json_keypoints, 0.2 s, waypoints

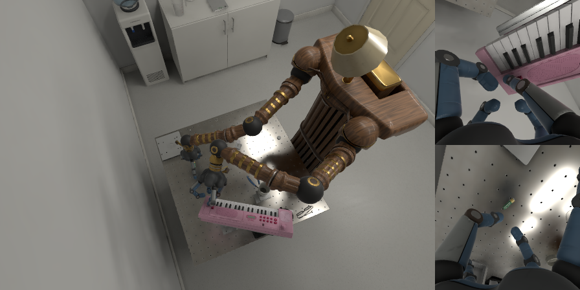R 846 -177 138, 0 0 -100, -98 19 0, 29, tips 0 -25 179, 146 0 157, 0 24 179, -146 0 157. L 853 252 565, 43 60 -68, -90 38 -23, 14, tips 0 0 178, 35 0 132, 0 -34 133, -34 0 132. Camera 879 525 1773, -13 -41 -90, -93 36 -3
{"right": {"points": [845.8, -178.0, 257.7, 870.4, -182.0, 137.8, 821.9, -172.9, 137.7], "thumb": [0.0, -24.8, 179.3], "index": [145.7, 0.0, 157.3], "middle": [0.0, 24.1, 178.8], "ring": [-146.4, 0.0, 157.1]}, "left": {"points": [802.0, 179.6, 645.7, 838.2, 258.0, 560.7, 868.7, 245.2, 568.7], "thumb": [0.0, -0.3, 178.4], "index": [34.5, -0.2, 132.2], "middle": [0.1, -33.9, 132.5], "ring": [-34.1, 0.0, 131.9]}}

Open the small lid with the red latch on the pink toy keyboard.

{"right": {"points": [846.5, -178.3, 258.0, 870.9, -182.3, 138.0, 822.8, -173.2, 137.9], "thumb": [0.0, -24.6, 179.3], "index": [146.3, 0.0, 157.0], "middle": [0.0, 24.5, 178.9], "ring": [-146.5, 0.0, 156.9]}, "left": {"points": [803.4, 179.8, 647.3, 839.6, 259.1, 563.0, 870.7, 245.9, 571.1], "thumb": [0.0, -0.2, 178.2], "index": [34.6, -0.2, 132.1], "middle": [0.1, -34.2, 132.8], "ring": [-34.2, 0.0, 131.8]}}
